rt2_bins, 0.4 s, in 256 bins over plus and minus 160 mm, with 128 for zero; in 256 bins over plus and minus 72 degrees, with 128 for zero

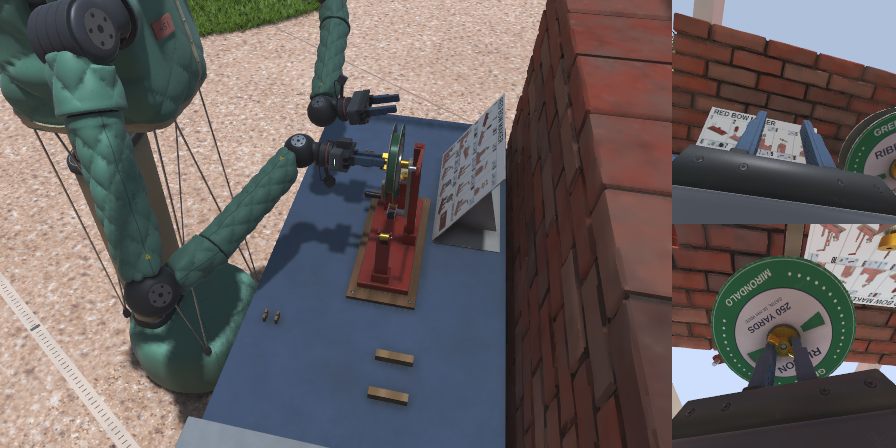R 677 -48 299, 100 -1 2, 1 95 -32, 23. L 677 167 333, 97 0 26, 0 -100 0, 47. Base. Camera 801 -1126 1131, -15 70 -70, 98 22 0

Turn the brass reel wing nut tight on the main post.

0 128 128 128 128 128 128 139 128 128 128 128 128 128 147 128 128 128
